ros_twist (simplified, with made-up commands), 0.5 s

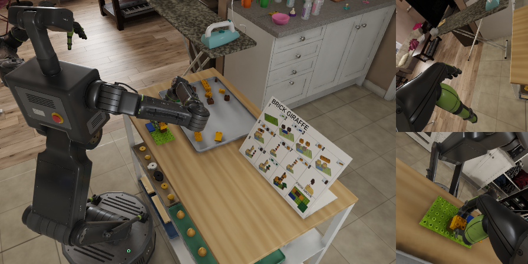R 327 -240 51, -1 3 -100, -74 68 3, 26, tips 16 25 124, 25 66 125, 7 66 125, -10 43 56, -22 41 51. L 444 259 335, 0 0 -100, -100 0 0, 96, tips 15 12 123, 21 -106 124, 4 -106 125, -13 -107 122, -28 -104 102. Base. Camera -666 -820 1070, 68 27 -69, 36 -93 0

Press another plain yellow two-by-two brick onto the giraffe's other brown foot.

right_twist: {linear: {x: -0.003, y: 0.005, z: -0.003}, angular: {x: -0.09, y: -0.04, z: 0.00}}
right_gripper: {position: 0.011}
right_thumb: {thumb_x: 0.000, thumb_y: 0.000, thumb_z: 0.000}
right_index: {index_x: 0.000, index_y: 0.000, index_z: 0.000}
right_middle: {middle_x: 0.000, middle_y: 0.000, middle_z: 0.000}
right_ring: {ring_x: 0.000, ring_y: 0.000, ring_z: 0.000}
right_little: {little_x: 0.000, little_y: 0.000, little_z: 0.000}
left_twist: {linear: {x: 0.001, y: 0.000, z: 0.000}, angular: {x: 0.00, y: 0.00, z: 0.00}}
left_gripper: {position: 0.096}
left_thumb: {thumb_x: 0.000, thumb_y: 0.000, thumb_z: 0.000}
left_index: {index_x: 0.000, index_y: 0.000, index_z: 0.000}
left_middle: {middle_x: 0.000, middle_y: 0.000, middle_z: 0.000}
left_ring: {ring_x: 0.000, ring_y: 0.000, ring_z: 0.000}
left_little: {little_x: 0.000, little_y: 0.000, little_z: 0.000}
cmd_vel: {linear: {x: 0.000, y: 0.000}, angular: {z: 0.000}}
